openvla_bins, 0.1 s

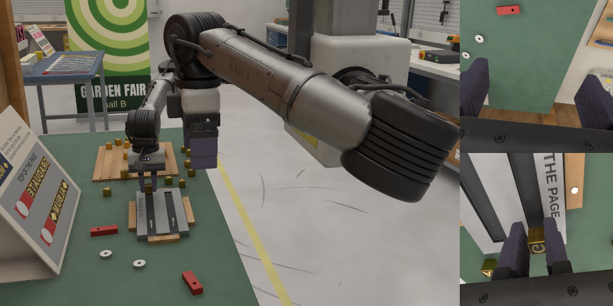R -220 88 1237, 0 94 34, -98 7 -18, 19. L -48 -6 730, 0 94 34, 19 33 -92, 94. Base. Camera 551, 0 -94 -34

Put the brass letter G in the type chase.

128 131 129 128 128 128 26 128 128 128 128 128 128 255 128 128 128
